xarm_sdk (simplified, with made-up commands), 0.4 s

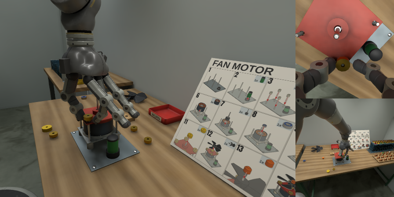R 399 -449 911, 2 -4 -100, 46 -89 4, 28, tips 0 -27 175, 30 122 159, 0 24 178, -30 125 157. Camera 223 -852 1111, 66 67 -33, 73 -69 5
arm.set_servo_cartesian([398.7, -448.7, 911.2, 177.7, 0.0, 27.1])
arm.set_gripper_position(157)
arm.move_thumb(0.0, -27.0, 175.5)
arm.move_index(30.3, 122.0, 159.4)
arm.move_middle(0.0, 24.4, 177.8)
arm.move_ring(-30.3, 124.9, 156.8)

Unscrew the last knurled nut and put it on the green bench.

arm.set_servo_cartesian([398.7, -448.8, 911.2, 177.7, 0.0, 27.2])
arm.set_gripper_position(135)
arm.move_thumb(0.0, -27.3, 175.4)
arm.move_index(30.3, 125.0, 156.4)
arm.move_middle(0.0, 18.8, 177.8)
arm.move_ring(-30.3, 124.7, 157.1)
